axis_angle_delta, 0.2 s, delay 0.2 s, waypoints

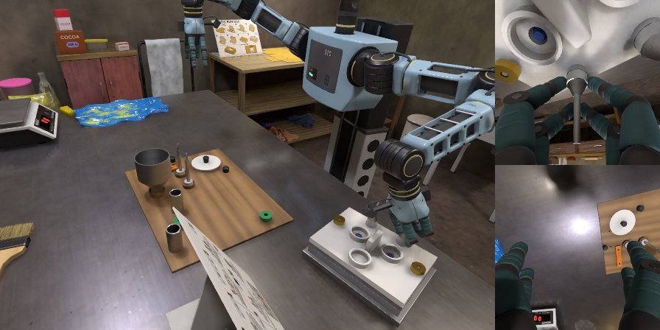R 525 -169 334, 0 0 -100, 0 100 0, 112, tips 19 -66 131, 19 66 131, -19 66 131, -19 -66 131. L 183 573 94, -41 12 -90, -27 -96 0, 21, tips 19 18 130, 19 -19 131, -19 -6 130, -19 6 130. Base. Camera 727 911 578, -30 -79 -53, -94 34 4

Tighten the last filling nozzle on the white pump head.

right position: 0.0 0.0 0.0; rotation: 0.70 -0.71 0.02 0.1
left position: 0.1 0.1 0.0; rotation: -0.09 -0.08 -0.99 0.3; gripper: 3.9; thumb: -0.1 1.0 0.1; index: 0.0 -0.7 0.0; middle: 0.0 -1.7 0.0; ring: 0.0 1.6 0.0
base: 0.0 0.0 0.0
